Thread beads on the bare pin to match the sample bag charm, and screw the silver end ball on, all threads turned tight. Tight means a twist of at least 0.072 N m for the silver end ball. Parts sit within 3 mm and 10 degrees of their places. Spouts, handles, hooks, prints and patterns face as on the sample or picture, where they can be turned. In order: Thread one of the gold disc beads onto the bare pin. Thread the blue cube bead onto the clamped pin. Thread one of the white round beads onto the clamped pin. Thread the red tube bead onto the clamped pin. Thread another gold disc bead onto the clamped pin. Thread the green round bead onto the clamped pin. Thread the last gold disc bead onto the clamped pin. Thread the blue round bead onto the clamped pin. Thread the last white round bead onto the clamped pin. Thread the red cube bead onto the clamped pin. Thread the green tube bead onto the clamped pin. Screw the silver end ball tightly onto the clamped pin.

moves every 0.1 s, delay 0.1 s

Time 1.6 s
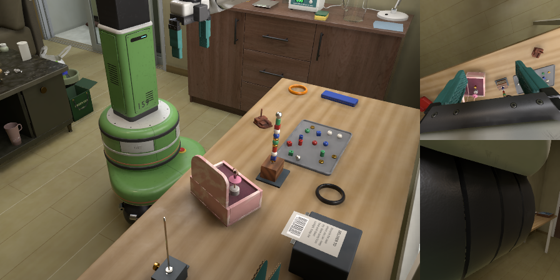C534 R487587486500600500565500576094e556546528

hold
R500497500
R500491500e500492500
R500483500e500483500
R499477500e500477500
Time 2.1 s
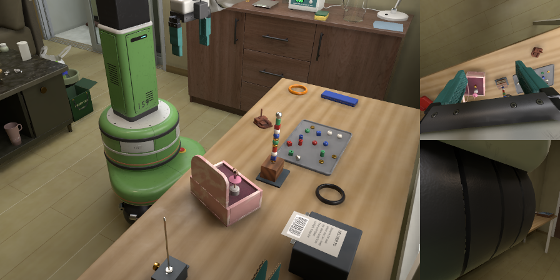C534 R487583486500600500565500576094e556543528

R500473501e499475500
R500473501e499476500
R500477500e500478500
R500480499e500479500
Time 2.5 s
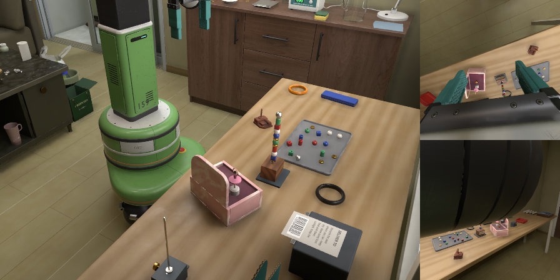C534 R487571486500600500565500576094e555533529

R500480500e500479500
R500478500e500479500
R500480500e500480500
R499485500e501482499
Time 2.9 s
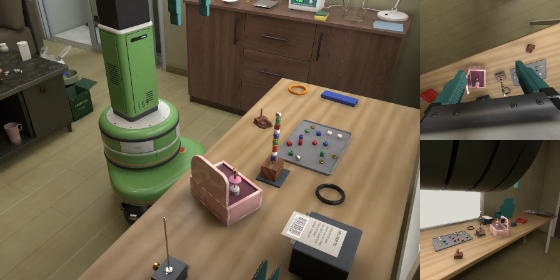C534 R487563486500600500565500576094e555524529

Re501489499
R500498501
hold
R500498500
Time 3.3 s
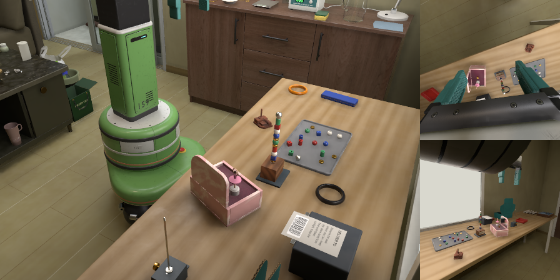C534 R487562486500600500565500576094e556521528

hold
hold
B500498500
B502491500
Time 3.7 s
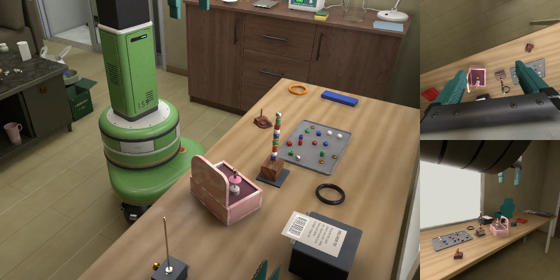C534 R487562485500600500565500576094e555521528

B504480500
B505468500
B507459500
B508451500
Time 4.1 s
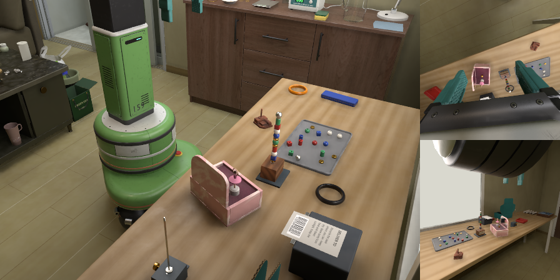C534 R479562472500600500565500576094e549521517

B509444500
B510440499
B511438499
B511437500
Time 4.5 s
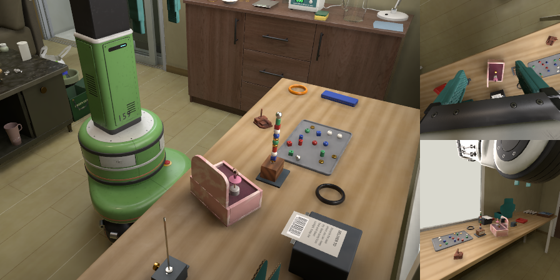C534 R467562451500600500565500576094e535521494

B510439500
B509443499
B508449499
B507457500
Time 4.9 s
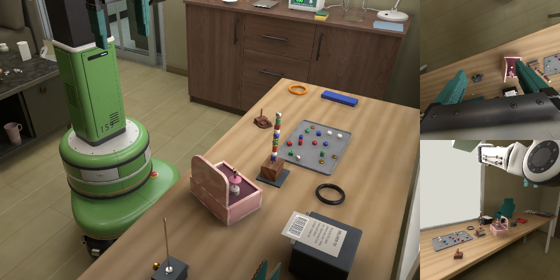C534 R452562427500600500565500576094e521521472

B506467500
B504477500
B502488500
hold
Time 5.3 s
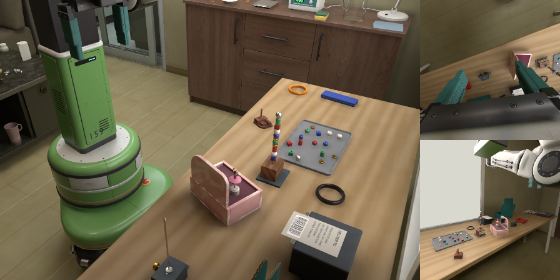C534 R447562420500600500565500576094e516521463

hold
hold
R500500500500500500460
R504502503500502500460
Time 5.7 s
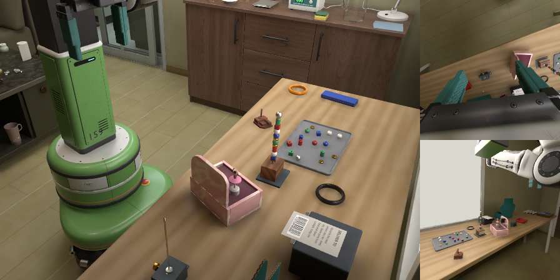C534 R448562420500600500566500576094e516521463

R509505506501505501460
R517509512501509501500
R524514516502512502460e521516521
R530518521503515502460e524509532
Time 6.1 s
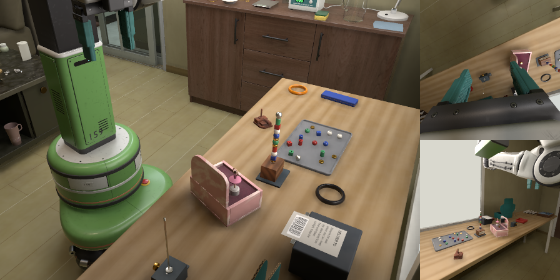C534 R454566425498600502574500567066e522526468

R534520524503518502460e526512537
R537520526503519502466e524511540
R537521525504519502500e522511541
R537521525504519502500e519522536
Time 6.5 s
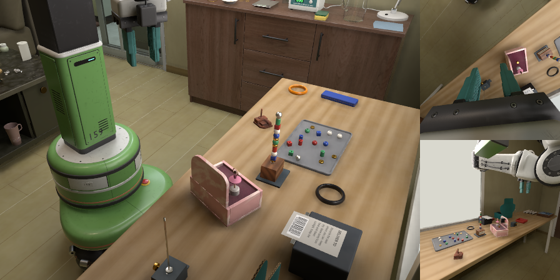C534 R471576436496600508591500542026e532531485

R537520525504519501500e518530533
R538520526504519501500
R537520526504519501500
R537521526504519500500
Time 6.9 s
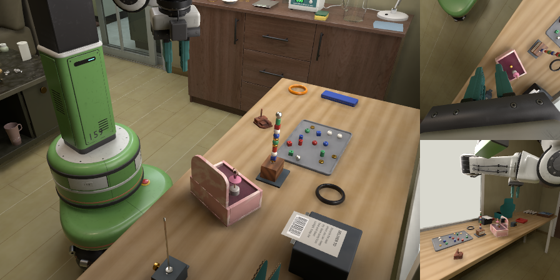C534 R487585447497599514599501516023e539543499

R538520525504519500500
R538520525504519500500
R538520525504519499500
R530515520503515499500
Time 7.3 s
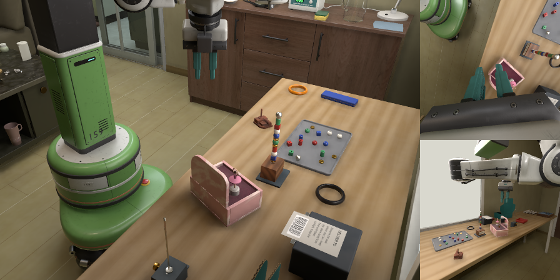C534 R503593457502598520599500489023e541552515

R515507510502508499500e500519509
R500500500500500500500
hold
R501500500500500500500
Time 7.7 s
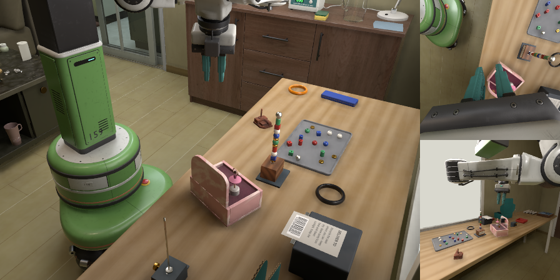C534 R503593457502598520599501489023e541553516

hold
R500499500
R499499500
R497500498500502499500e500493497
R494501496500505499500e500490494
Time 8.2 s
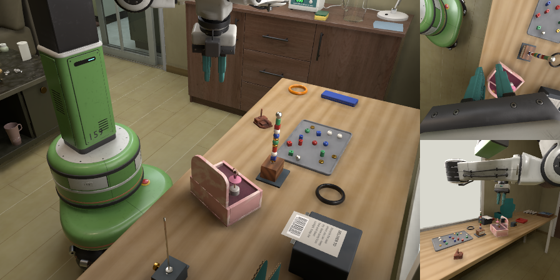C534 R502594457502598520599500487023e541552516

R500500500500500500500
hold
hold
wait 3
R498500497499501500500
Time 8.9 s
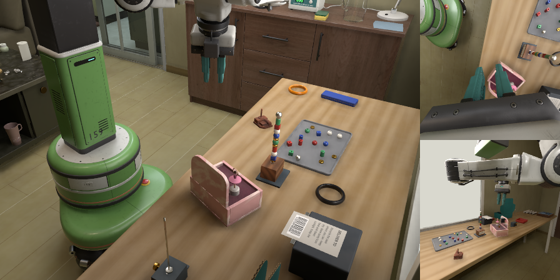C534 R502594457502598520599501487023e541552516

R492502487497507502500
R482507471493517504500
R471511456489526507500
R461512447486532508500
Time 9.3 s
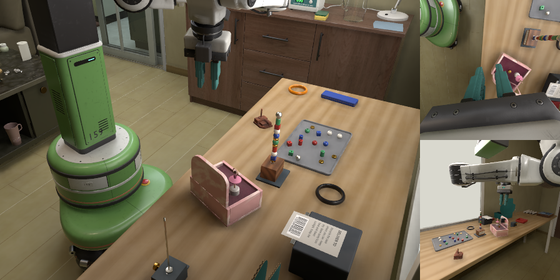C534 R495596446500599510594504466023e540557507

R455511445484533508500
R455509451485531507500
R463506464488524505500
R477503479493514503500
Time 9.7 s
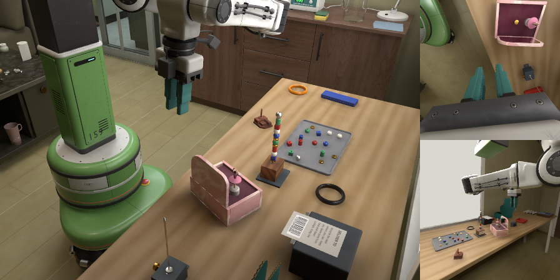C534 R478600426490599493571502429023e536566490

R490501492497506501500
R498500498
hold
hold
hold
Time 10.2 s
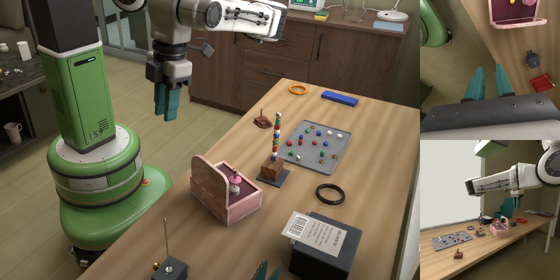C534 R476601424489599491567501425023e535566488

B500499502
B500495509
B500490517
B500485526
B501480534
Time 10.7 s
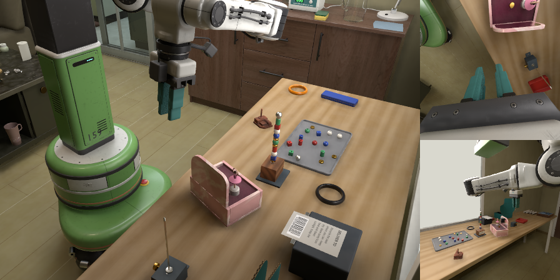C534 R480601426489599490570501429023e537566492

B501476542
B501472549
B502468555
B502465561
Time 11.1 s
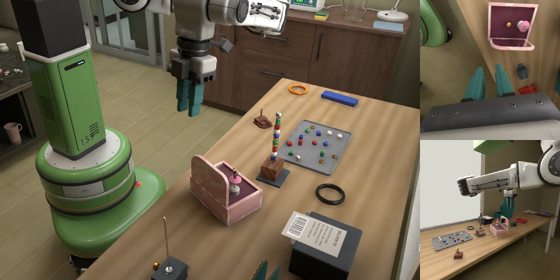C534 R493601432491599489580500440023e539566506

B502462567
B503459572
B503456575
B503455578
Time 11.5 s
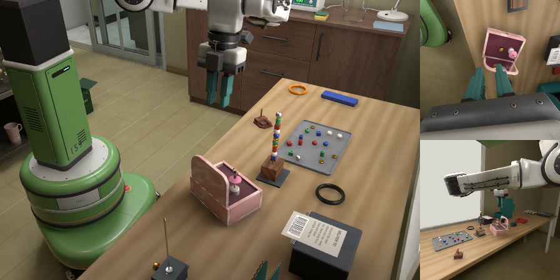C534 R511601443494599487591501459023e540566526

B503455580
B503454581
B503453581
B504454580
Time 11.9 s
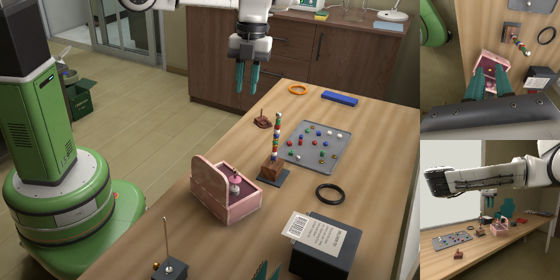C534 R526601459497599486598501480023e535567548

B504456577
B503457574
B502459571
B502462567
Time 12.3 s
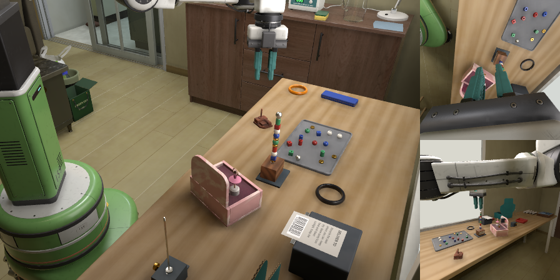C534 R538601481500599486600501506023e526567567

B502465561
B502469555
B501472549
B501476541
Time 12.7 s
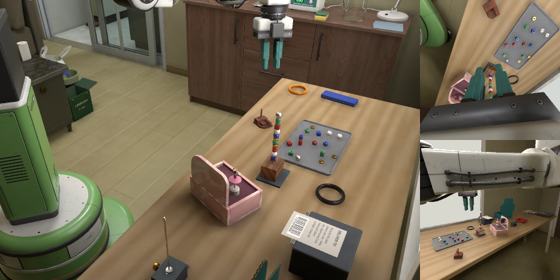C534 R543601498503599486597501523023e516567580

B501481533
B500486525
B500491517
B500495508
